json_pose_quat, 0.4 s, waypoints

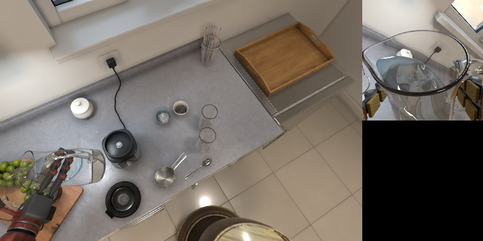R 714 -155 274, 24 -88 -41, -59 -47 66, 105. Camera 339 -102 964, 7 -39 -92, -96 -27 4
{"arm": {"position": [0.714, -0.155, 0.274], "rotation": [0.473, 0.813, -0.208, 0.268], "gripper": 0.105}}

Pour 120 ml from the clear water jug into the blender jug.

{"arm": {"position": [0.720, -0.149, 0.282], "rotation": [0.507, 0.810, -0.175, 0.238], "gripper": 0.096}}
